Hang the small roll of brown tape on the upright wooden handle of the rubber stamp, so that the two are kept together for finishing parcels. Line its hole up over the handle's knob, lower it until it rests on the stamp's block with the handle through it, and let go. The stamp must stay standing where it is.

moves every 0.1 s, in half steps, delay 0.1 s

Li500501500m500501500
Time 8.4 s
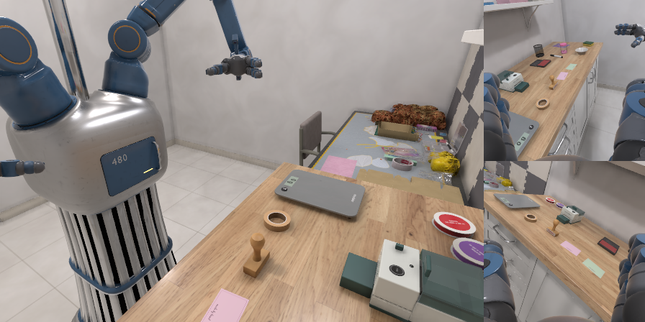C526 R409548337599507509511470405115t500428616i515570617m485570617e344467333 L496523455491507401401506510115t500572616i515429617m485429617e467450508

L502500492502498501500t500495500i500506500m500506500
L506500479504496501500t500488500i500512500m500512500
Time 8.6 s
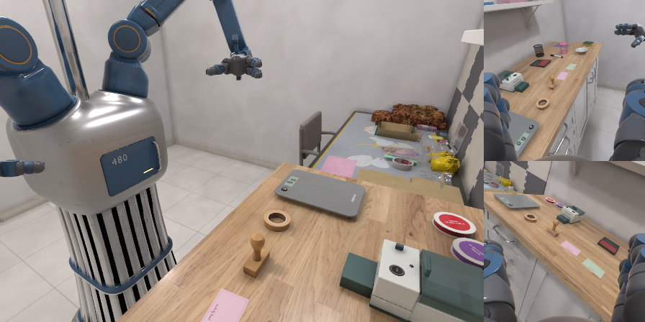C526 R409548337599507509511470405115t500428616i515570617m485570617e344467333 L496523455491507401401506509115t500572616i515430617m485430617e467450508

L512506456510494503500t500488500i500511500m500511500
L521514431516490502500t500490499i500510499m500510499
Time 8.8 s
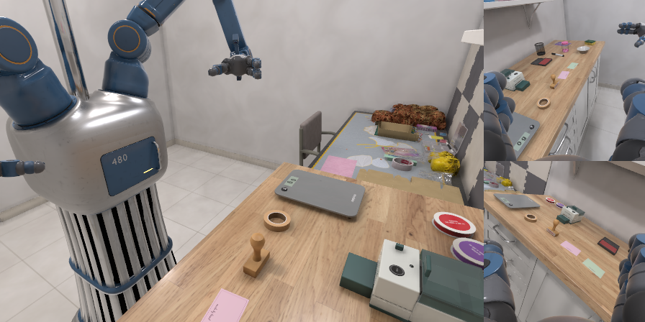C526 R409548337599507509511470405115t500428616i515570617m485570617e344467333 L497523452493509401400505508104t500564617i515438618m485438618e467449507

L527524418522484504500t500499500i500501500m500501500
L528534412526480505500t500491501i500508501m500508501
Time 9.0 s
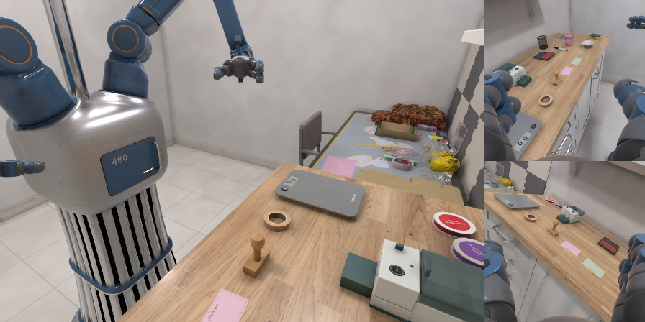C526 R409548337599507509511470405115t500428616i515570617m485570617e344467333 L498525446495514401400504505095t500560616i515442618m485442618e467448504

L526540414529478506500t500498500i500501500m500501500
L524544421531476507500t500492500i500507500m500507500
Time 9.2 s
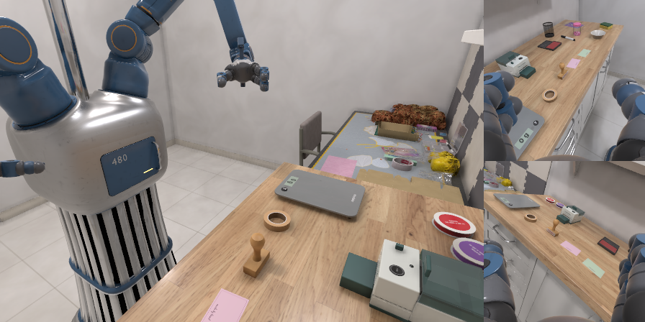C526 R409548337599507509511470405115t500428616i515570617m485570617e344467333 L502529434504525403400501497089t500556617i515445618m485445618e467447500

L522546427532476505500t500501499i500500499m500500499
L522546429530478504500t500495500i500504500m500504500
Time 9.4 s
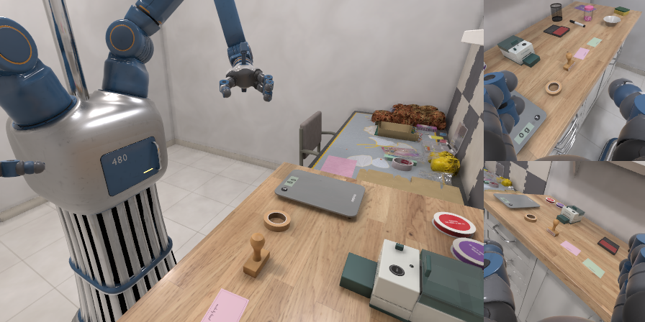C526 R409548337599507509511470405115t500428616i515570617m485570617e344467333 L504533427509534406400500490086t500555617i515447618m485447618e468446496

L521548431529478506500t500503500i500498500m500498500
L521550433529476506500
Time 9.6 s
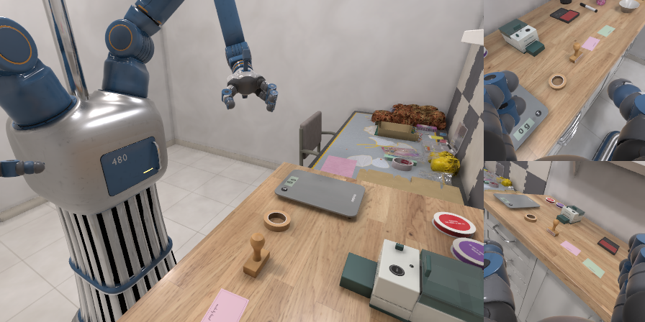C526 R409548337599507509511470405115t500428616i515570617m485570617e344467333 L507539417517546413402499480083t500553616i515448618m485448618e469446491

L520554435532476505500
L518558436532478505500t500501499
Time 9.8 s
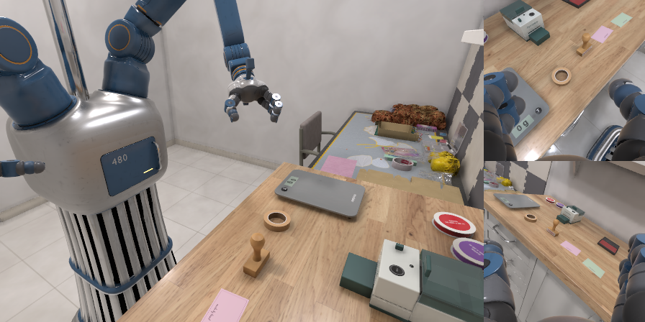C526 R409548337599507509511470405115t500428616i515570617m485570617e344467333 L510545410523556421404500471086t500555617i515447618m485447618e471447485

L518562436531478507500
L520566435529478506500
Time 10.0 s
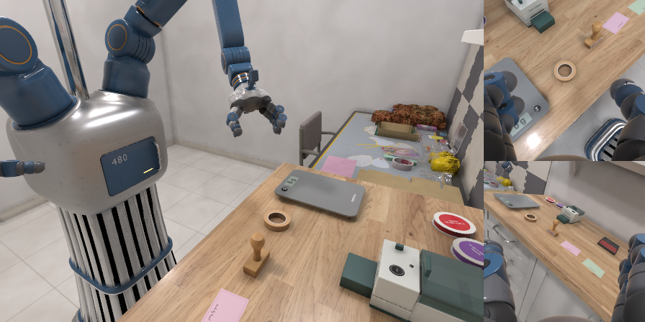C526 R409548337599507509511470405115t500428616i515570617m485570617e344467333 L511552403528565430407501464087t500556616i515446618m485446618e473449476

L521570433530478504500e482528354
L522576434530478504500e469540342
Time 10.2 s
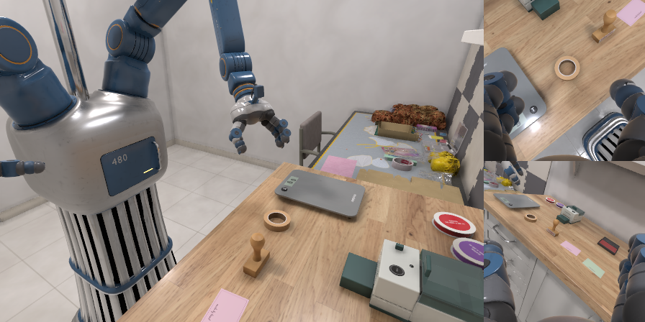C526 R409548337599507509511470405115t500428616i515570617m485570617e344467333 L514559396531573439410503457087t500556616i515446618m485446618e474451463

L522578436524482503500e467556356
L522578444516486500500e474568383
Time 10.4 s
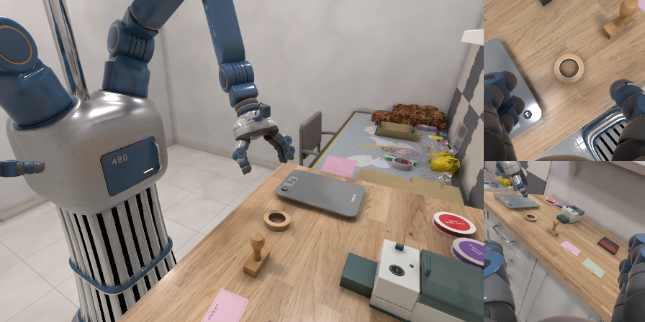C526 R409548337599507509511470405115t500428616i515570617m485570617e344467333 L516568388534580450413506451087t500556616i515446618m485446618e471456447

L520572458510492501500e484568415
L515560469e493560442
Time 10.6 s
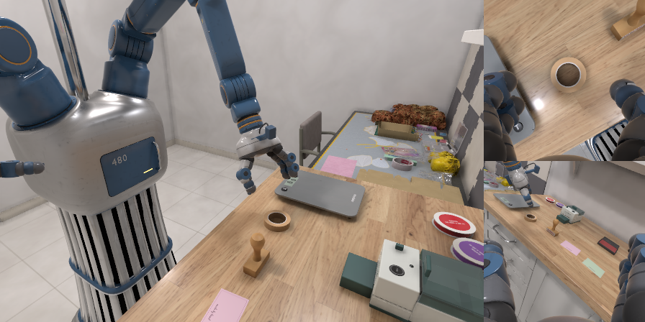C526 R409548337599507509511470405115t500428616i515570617m485570617e344467333 L518574384535582455415508448087t500556616i515446618m485446618e469463435

L510546480
L507530489
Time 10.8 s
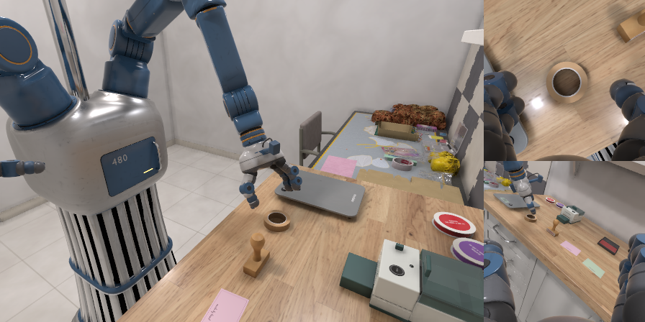C526 R409548337599507509511470405115t500428616i515570617m485570617e344467333 L519582379535583457415508448087t500556616i515446618m485446618e468470428

L503516497
L500506500
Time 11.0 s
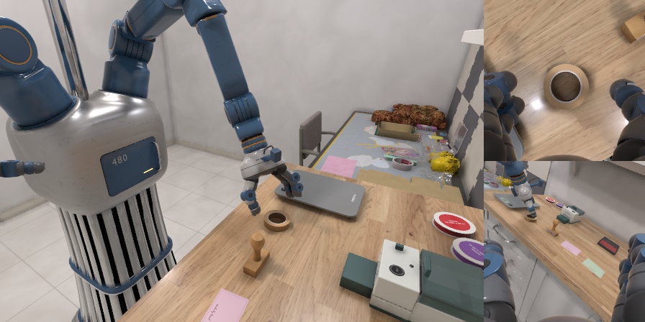C526 R409548337599507509511470405115t500428616i515570617m485570617e344467333 L520585378535583457415508447087t500556616i515446618m485446618e469473427

hold
hold
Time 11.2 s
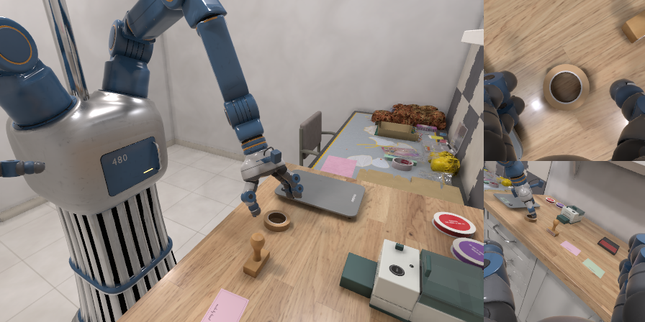C526 R409548337599507509511470405115t500428616i515570617m485570617e344467333 L520585379535583457415509447087t500556616i515446618m485446618e469474426

L500502500t500499500
L503514497t500494500i500504499m500504499
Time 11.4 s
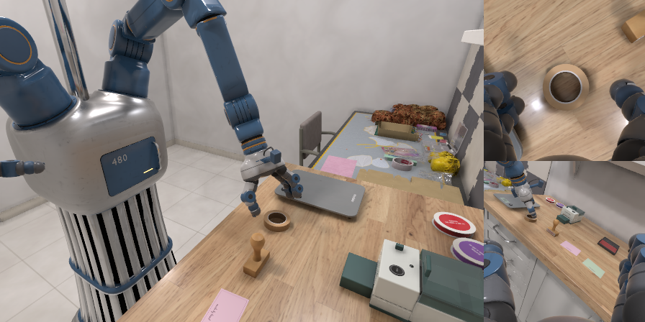C526 R409548337599507509511470405115t500428616i515570617m485570617e344467333 L520586378535583457415509447087t500556616i515446618m485446618e469474426

L508528494
L509536490i500504500m500504500
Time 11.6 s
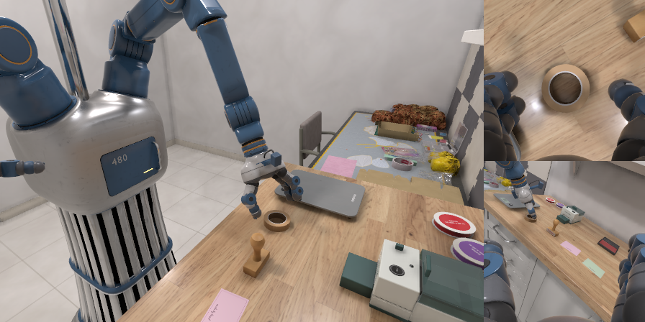C526 R409548337599507509511470405115t500428616i515570617m485570617e344467333 L520588378535583457415509447083t500553616i515448617m485448617e469476425

L507538489500498500500t500497500
L504530493t500499500i500502500m500502500
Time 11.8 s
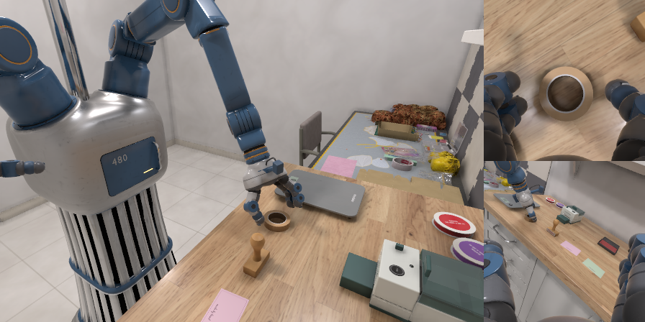C526 R409548337599507509511470405115t500428616i515570617m485570617e344467333 L522592377535583457415509447078t500550616i515450617m485450617e470480424

L502520499
L502508501
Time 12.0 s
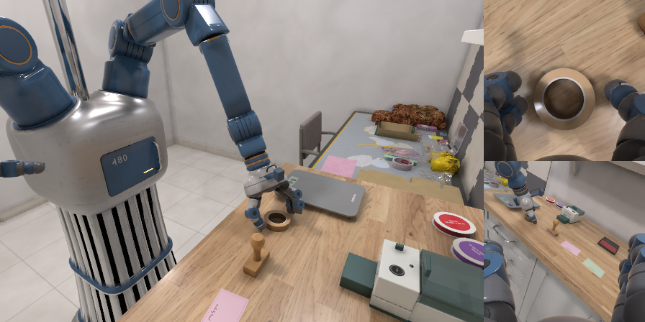C526 R409548337599507509511470405115t500428616i515570617m485570617e344467333 L522595376536583457416509447077t500550616i515451617m485451617e470483423

hold
hold
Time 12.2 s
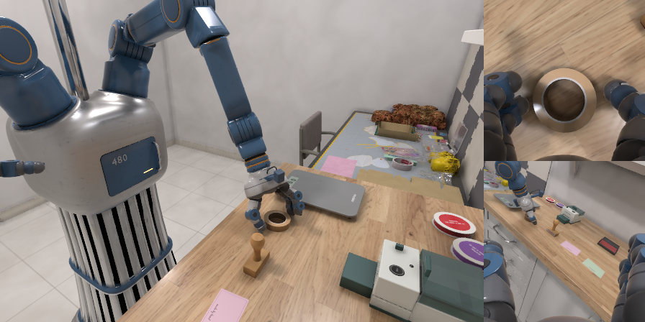C526 R409548337599507509511470405115t500428616i515570617m485570617e344467333 L522596376536583457416509447076t500550616i515451617m485451617e470484423

Lt500497500i500503500m500503500
Lt500491500i500509500m500509500
Lt500494500i500506500m500506500
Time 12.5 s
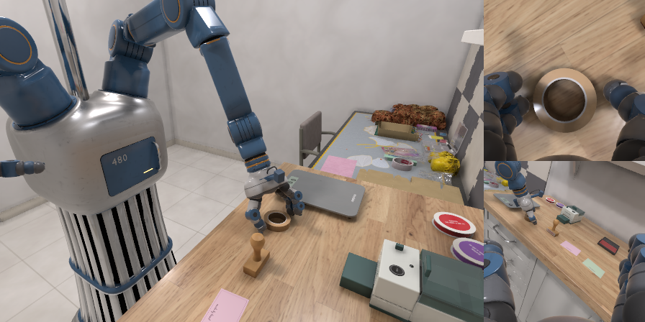C526 R409548337599507509511470405115t500428616i515570617m485570617e344467333 L522596376536583457416509447074t500549616i515452617m485452617e470484423

Li500503500m500503500
Lt500493500i500505500m500506500
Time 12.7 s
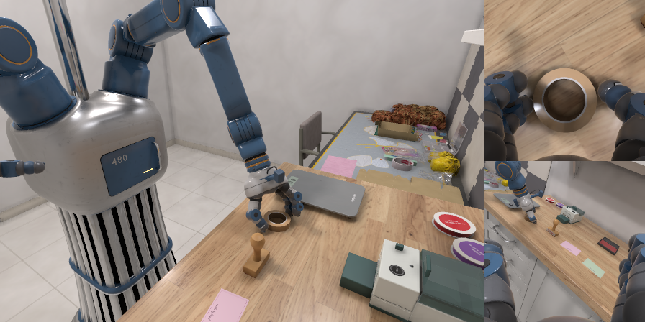C526 R409548337599507509511470405115t500428616i515570617m485570617e344467333 L522596376536583457416509447065t500544616i515457617m485457617e470484423

Lt500490498i500508499m500509499
Lt500490498i500509499m500509499
